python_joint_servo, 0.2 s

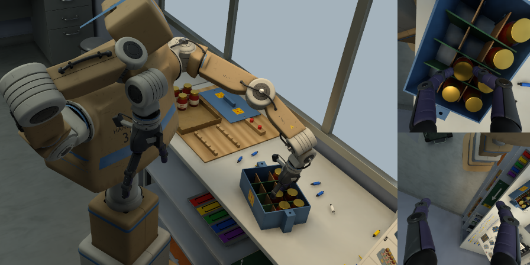R joints 153 31 -104 118 -83 56 84, 266 -222 510, 0 0 -100, 0 100 0, 126, tips 0 -74 146, 0 74 147. L joints 80 14 -133 36 -65 31 16, 432 360 84, -21 6 -98, 22 97 1, 34, tips 0 24 146, 0 -26 146. Torso joints 651. Base. Camera 741 -852 1222, -39 71 -59, 85 53 7
right.servo_j([2.671, 0.546, -1.815, 2.067, -1.454, 0.979, 1.462])
right.gripper.move(0.126)
right.move_thumb(0.000, -0.074, 0.146)
right.move_index(0.000, 0.074, 0.147)
left.servo_j([1.393, 0.252, -2.323, 0.631, -1.132, 0.549, 0.278])
left.gripper.move(0.034)
left.move_thumb(0.000, 0.024, 0.146)
left.move_index(0.000, -0.026, 0.146)
torso.move(0.651)
base.move(0.000, 0.000, 0.000)

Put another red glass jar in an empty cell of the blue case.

left.servo_j([1.379, 0.238, -2.336, 0.606, -1.123, 0.564, 0.277])
left.gripper.move(0.019)
left.move_thumb(0.000, 0.016, 0.143)
left.move_index(0.000, -0.013, 0.143)
